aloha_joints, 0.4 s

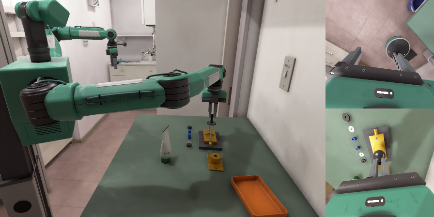R joints 96 22 -96 58 -84 89 -23, 762 -175 1159, 0 -1 -100, 86 -51 0, 11. L joints 12 120 -5 109 120 -88 14, 418 526 1318, 0 0 -100, 0 -100 0, 110. Torso joints 777. Base. Camera 189 -931 1546, 35 86 -36, 92 -38 -1
[0.202, 2.089, -0.085, 1.907, 2.095, -1.528, 0.251, 1.00, 1.668, 0.377, -1.676, 1.017, -1.466, 1.562, -0.402, 0.10, 0.777, 0.000, 0.000, 0.000]

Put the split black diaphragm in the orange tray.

[0.203, 2.089, -0.085, 1.908, 2.095, -1.528, 0.252, 1.00, 1.678, 0.508, -1.674, 1.111, -1.472, 1.571, -0.439, 0.07, 0.777, 0.000, 0.000, 0.000]
